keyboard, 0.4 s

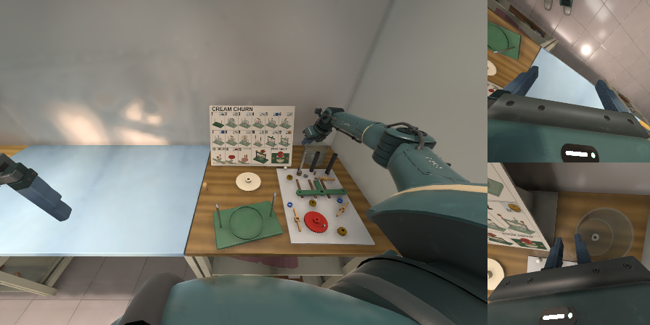R 317 458 685, -13 88 46, 96 -1 29, 23. L -323 210 108, 0 100 0, -91 0 -42, 110. Base. Camera 1440, 0 66 75, 100 0 0

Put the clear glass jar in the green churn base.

R> d8 f1 w18 i5 e13 j1
